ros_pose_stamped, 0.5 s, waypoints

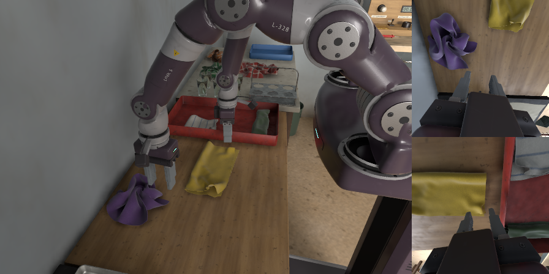R 411 -187 848, -4 1 -100, 16 -99 -2, 39. L 512 179 924, -1 -1 -100, -100 8 1, 44. Base. Camera 251 685 1419, 23 -81 -55, -97 -26 -2
right_pose: {position: {x: 0.4110, y: -0.1871, z: 0.8476}, orientation: {x: -0.997, y: -0.078, z: 0.021, w: 0.006}}
right_gripper: {position: 0.0386}
left_pose: {position: {x: 0.5124, y: 0.1788, z: 0.9242}, orientation: {x: 0.677, y: -0.736, z: -0.003, w: 0.008}}
left_gripper: {position: 0.0441}
base: {forward: 0.0000, left: 0.0000, turn_left: 0.000}

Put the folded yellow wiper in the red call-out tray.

right_pose: {position: {x: 0.4163, y: -0.1876, z: 0.8483}, orientation: {x: -0.999, y: 0.030, z: 0.012, w: 0.002}}
left_pose: {position: {x: 0.5215, y: 0.1987, z: 0.9300}, orientation: {x: 0.708, y: -0.706, z: 0.003, w: -0.003}}
base: {forward: 0.0001, left: 0.0000, turn_left: 0.000}
